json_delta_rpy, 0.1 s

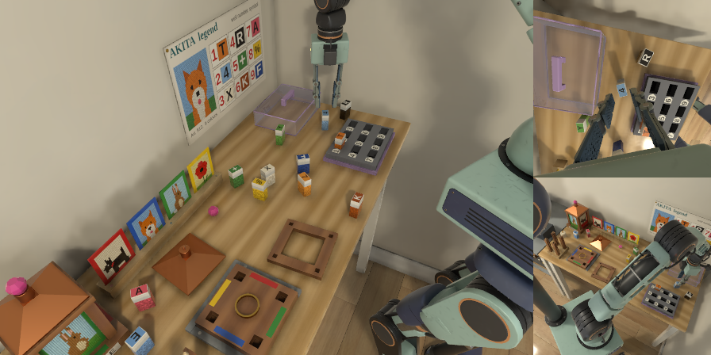R 584 15 102, 0 0 -100, -58 -82 0, 36. Base. Camera -118 617 642, 65 -35 -68, -53 -85 -6

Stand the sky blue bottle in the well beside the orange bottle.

{"arm": {"position": {"x": -0.9, "y": 0.2, "z": -6.0}}}
